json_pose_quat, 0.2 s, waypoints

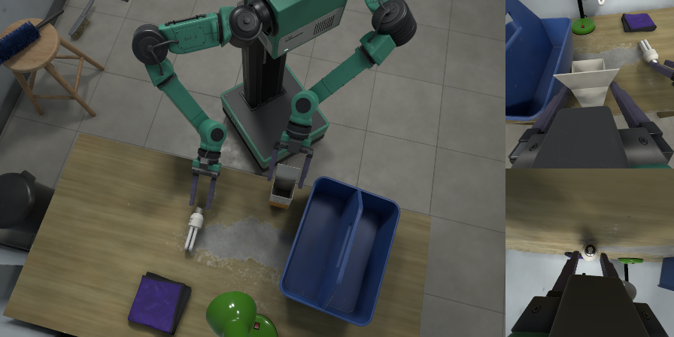R 370 -540 39, 61 -60 -52, 71 71 0, 41. L 459 -291 128, 55 -56 -62, -71 -70 0, 80. Camera 643 -511 1130, -25 15 -96, 52 86 0
{"right": {"position": [0.370, -0.540, 0.039], "rotation": [0.454, 0.334, 0.805, -0.187], "gripper": 0.041}, "left": {"position": [0.459, -0.291, 0.128], "rotation": [0.170, 0.830, -0.347, 0.402], "gripper": 0.080}}

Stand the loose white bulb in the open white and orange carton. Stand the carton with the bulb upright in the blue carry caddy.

{"right": {"position": [0.379, -0.550, 0.025], "rotation": [0.454, 0.333, 0.805, -0.187], "gripper": 0.038}, "left": {"position": [0.472, -0.305, 0.120], "rotation": [0.172, 0.828, -0.347, 0.405], "gripper": 0.077}}
